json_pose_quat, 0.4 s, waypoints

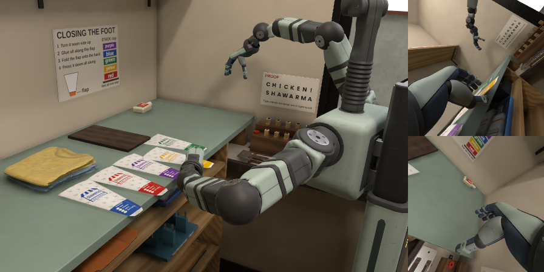R 591 -192 1029, 0 0 -100, 100 0 0, 79, tips 13 -6 104, 18 86 105, 3 86 105, -10 86 102. L 432 212 816, 46 -62 -64, -37 52 -77, 26, tips 13 -20 105, 17 -59 106, 3 -58 105, -10 -59 102. Base. Camera -282 1073 1331, 59 -73 -35, -77 -64 4
{"right": {"position": [0.591, -0.192, 1.029], "rotation": [0.001, -0.707, -0.707, 0.001], "gripper": 0.079, "thumb": [0.013, -0.006, 0.104], "index": [0.018, 0.086, 0.105], "middle": [0.003, 0.086, 0.105], "ring": [-0.010, 0.086, 0.102]}, "left": {"position": [0.432, 0.212, 0.816], "rotation": [0.134, -0.281, 0.861, -0.403], "gripper": 0.026, "thumb": [0.013, -0.020, 0.105], "index": [0.017, -0.059, 0.106], "middle": [0.003, -0.058, 0.105], "ring": [-0.010, -0.059, 0.102]}, "base": [0.000, 0.000, 0.000]}

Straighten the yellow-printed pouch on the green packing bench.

{"right": {"position": [0.592, -0.192, 1.028], "gripper": 0.080}, "left": {"position": [0.435, 0.193, 0.802], "rotation": [0.165, -0.265, 0.816, -0.486], "gripper": 0.025, "thumb": [0.013, -0.021, 0.105], "middle": [0.003, -0.059, 0.105], "ring": [-0.011, -0.059, 0.102]}}
